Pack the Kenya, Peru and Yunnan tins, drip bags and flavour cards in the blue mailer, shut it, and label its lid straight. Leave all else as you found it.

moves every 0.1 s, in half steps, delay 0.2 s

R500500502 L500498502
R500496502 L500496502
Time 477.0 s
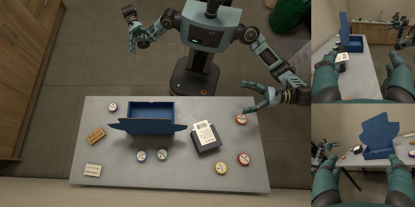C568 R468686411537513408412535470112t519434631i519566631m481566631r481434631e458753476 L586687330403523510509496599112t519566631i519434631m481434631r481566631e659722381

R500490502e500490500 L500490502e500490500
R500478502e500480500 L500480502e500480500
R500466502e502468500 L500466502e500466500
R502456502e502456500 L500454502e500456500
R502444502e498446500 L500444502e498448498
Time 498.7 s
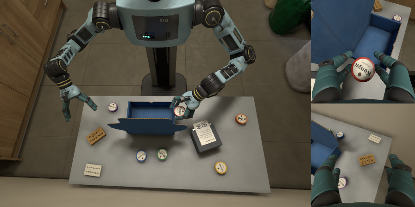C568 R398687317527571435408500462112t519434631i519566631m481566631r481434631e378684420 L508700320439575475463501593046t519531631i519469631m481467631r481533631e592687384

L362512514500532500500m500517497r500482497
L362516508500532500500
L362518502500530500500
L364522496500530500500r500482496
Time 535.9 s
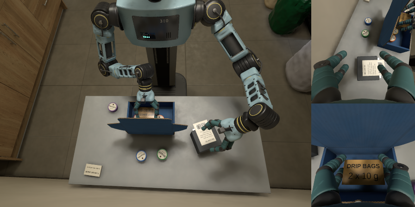C568 R473707319497575433400500503072t519454633i519542634m481554632r481447632e418704390 L543681284443581484473500596073t519544631i519455631m481456631r481544631e587670361

hold
hold
hold
R500516500 Lt500488500i500511500m500512500r500488500
R502536498
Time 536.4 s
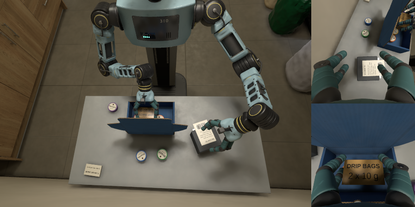C568 R473707319497575433400500503072t519454633i519542634m481554632r481447632e418704391 L543681284443581484473500596073t519544631i519455631m481456631r481544631e587670361

R502562498 Lt500488500i500511500m500512500r500488500
R502576500498498498500e478504528 Lt500489500i500512500m500512500r500488500
R500574502 Lt500495500i500511500m500505500r500495500
R498562504 Lt500495500i500506500m500505500r500495500
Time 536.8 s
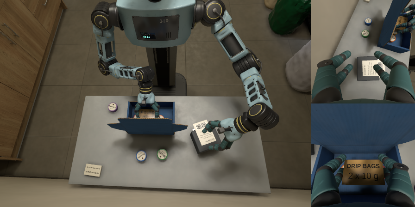C568 R473713318497575433400499504072t519454633i519542634m481554632r481447632e417704392 L543681284443581484473500596049t519531631i519466632m481468631r481532631e587670361

R498544504 Lt500498499i500502499
R498530502500500500500 Lt500495499i500506498m500508498r500492498
R500516502 Lt500499500i500504499m500503499r500497499
Lt500496499i500508498m500507498r500494498
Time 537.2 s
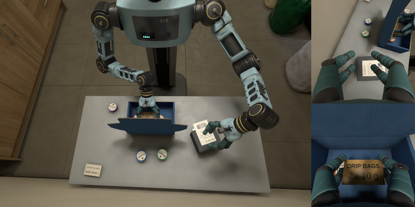C568 R473723318498574433400500503072t519454633i519542634m481554632r481447632e414705397 L543681284443581484473500596035t519525631i519474631m481474631r481526631e587670361

Lt500501501i500499501m500499501r500501501
hold
hold
Rr500511501
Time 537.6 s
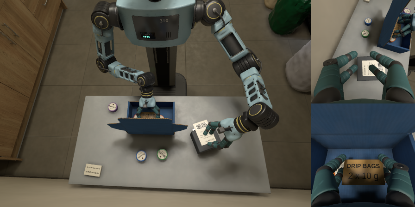C568 R473724318498574433400500503072t519454633i519542634m481554632r481447632e414705397 L543681284443581484473500596028t519523631i519479630m481478630r481522630e587670361

Rt500496500i500505500m500493502r500506501
Rt500488500i500515499m500503501r500496501
Rt500483498i500521497m500509499r500490499
Rm500510499r500489499
Ri500510498
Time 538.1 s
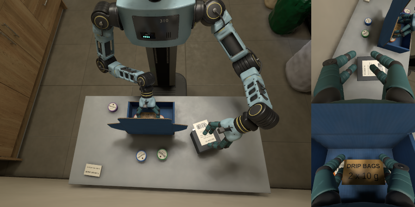C568 R473724318498574433400500503082t519449633i519547634m481555632r481446632e414705397 L543681284443581484473500596032t519524631i519477631m481477631r481524631e587670361

Rm500503499r500497499
Rt500499500
R498498502
hold
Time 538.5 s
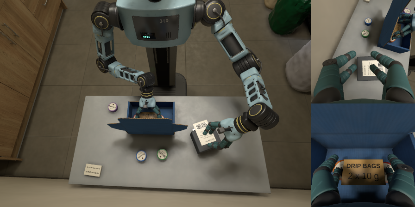C568 R473725318498574433400500503112t519436631i519564631m481564631r481436631e414705397 L543681284443581484473500596032t519524631i519477631m481477631r481524631e587670361

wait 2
R498496502
R498478502
R498456502
R500428502e512494470
R492410502
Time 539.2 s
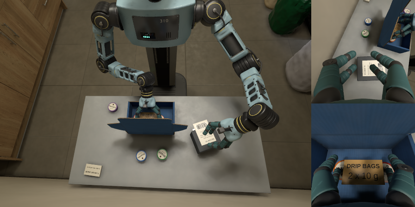C568 R473723318498574433400500503112t519436631i519564631m481564631r481436631e414705397 L543681284443581484473500596032t519524631i519477631m481477631r481524631e587670361

R458418502504498500500
R418438503508496500500
R384464501510496500500e424482517
R366480502510496500500e410476531
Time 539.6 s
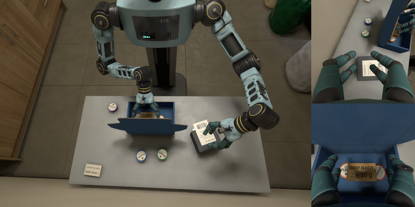C568 R470710318499575434400500502112t519436631i519564631m481564631r481436631e415704393 L543681284443581484473500596032t519524631i519477631m481477631r481524631e587670361

R360492500510496502500e404470541
R360496496508498502500e409466547
R362502492506498502500e415462551
R362504488506500502500e423460551
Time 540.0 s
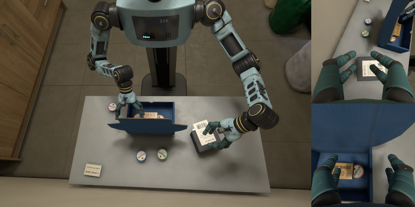C568 R449707318501579438400500499112t519436631i519564631m481564631r481436631e402701397 L543681284443581484473500596032t519524631i519477631m481477631r481524631e587670361

R362506484e433458549
R362506480
R364508474
R368510467
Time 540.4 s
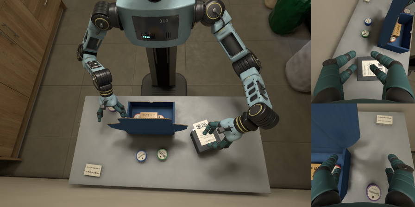C568 R426708316501581441400500499112t519436631i519564631m481564631r481436631e388694406 L543681284443581484473500596032t519524631i519477631m481477631r481524631e587670361

R372514457498502500500
R375516449496504500500
R381516435494504500500
R393518423492506502500
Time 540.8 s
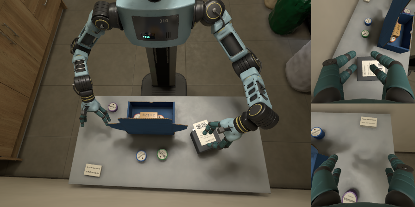C568 R405710310501581441400501499112t519436631i519564631m481564631r481436631e381689412 L543681284443581484473500596032t519524631i519477631m481477631r481524631e587670361

R413520405492506502500
R437522391490506502500
R469522378488506502500
R499520374486508502500
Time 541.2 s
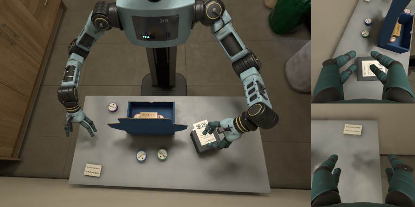C568 R387713296500579438400501501112t519436631i519564631m481564631r481436631e380687407 L543681284443581484473500596032t519524631i519477631m481477631r481524631e587670361

R531518374486508502500
R555514377484508502500e567502397
R573512383484508502500e573498405
R581510393482508504500
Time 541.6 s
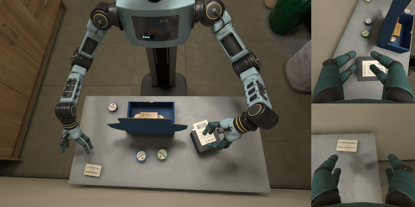C568 R386717276497575433400501506112t519436631i519564631m481564631r481436631e387688390 L543681284443581484473500596032t519524631i519477631m481477631r481524631e587670361

R577508415484506504500
R563506437488504504500
R544502466
R524500484496502500500
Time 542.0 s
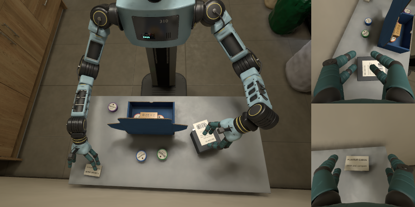C568 R397719259493569428400500510112t519436631i519564631m481564631r481436631e398688376 L543681284443581484473500596032t519524631i519477631m481477631r481524631e587670361

hold
hold
hold
hold
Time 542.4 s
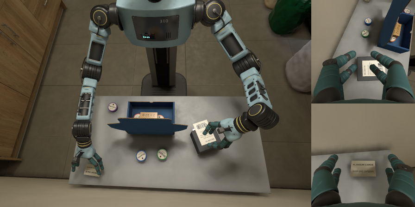C568 R401719255492567426401500511112t519436631i519564631m481564631r481436631e403688373 L543681284443581484473500596032t519524631i519477631m481477631r481524631e587670361

hold
R502498504
hold
R502498504
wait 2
R500518496t500502501i500497501m500496501r500503501
R498536488500502500500t500506502i500491503m500490503r500509503
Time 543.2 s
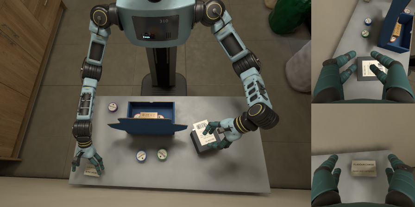C568 R401719256492567426401500511112t519436631i519564631m481564631r481436631e403688373 L543681284443581484473500596032t519524631i519477631m481477631r481524631e587670361

R498552484t500502501i500498501m500497501r500502501
R498552484t500504501i500494502m500494502r500506502
R498548488t500506501i500490502m500490502r500510502
R498538492t500508501i500488502m500488502r500512502
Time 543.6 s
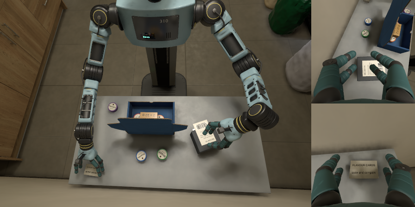C568 R401725253492567426401500512104t519439632i519559633m481558632r481441633e405688371 L543681284443581484473500596032t519524631i519477631m481477631r481524631e587670361

R498524496t500498498i500504497m500504497r500496497
Rt500497499i500505498m500504498r500495498
Rt500495498i500508497m500509497r500492497
Rt500498499
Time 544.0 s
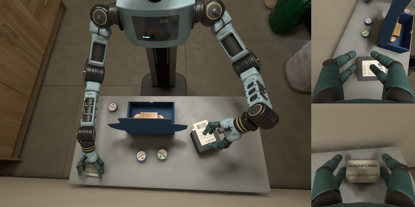C568 R401731252491567426401500512094t519443632i519554633m481553633r481446633e408687369 L543681284443581484473500596032t519524631i519477631m481477631r481524631e587670361

hold
hold
Rt500512500i500489500m500488500r500511500
R500498502i500488500r500512500
Rt500511500i500489500m500489500r500512500
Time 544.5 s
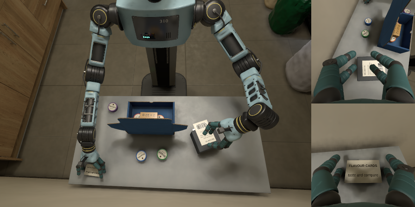C568 R401732251491567426401500512102t519440631i519559631m481559631r481441631e408687369 L543681284443581484473500596032t519524631i519477631m481477631r481524631e587670361

Rt500503500i500495500r500505500
Rt500505501i500491501m500490501r500509501
Rt500507501i500488501m500485501r500514501
Rt500507500i500489500
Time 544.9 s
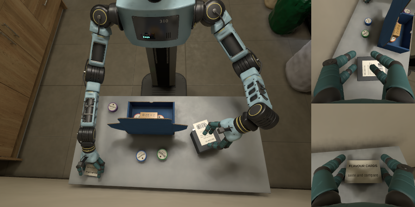C568 R401732251491567426401500512078t519453631i519547631m481549631r481451631e408687369 L543681284443581484473500596032t519524631i519477631m481477631r481524631e587670361

hold
Rt500495499i500508499m500497500r500503500
Rr500504500
Rm500496500
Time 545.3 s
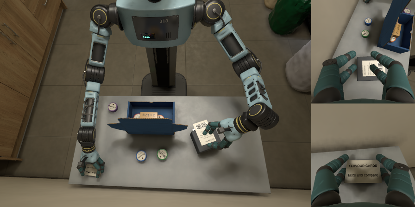C568 R401732251491567426401500512060t519460632i519536632m481548631r481452631e408687369 L543681284443581484473500596032t519524631i519477631m481477631r481524631e587670361

Rm500495500r500506500
Rm500494500
Rm500493500r500507499
hold
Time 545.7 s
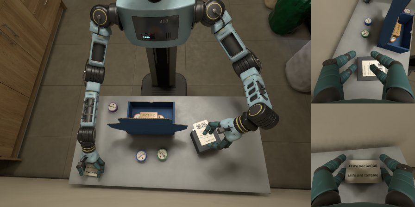C568 R401732251491567426401500512075t519454631i519545631m481549631r481451630e408687369 L543681284443581484473500596032t519524631i519477631m481477631r481524631e587670361

Rm500492500r500508500
R498488504
R498472506m500491500r500509500
R484456520504498500500r500510501
R464448544508494500500m500490500
R445448571514490500500r500511501e429500549
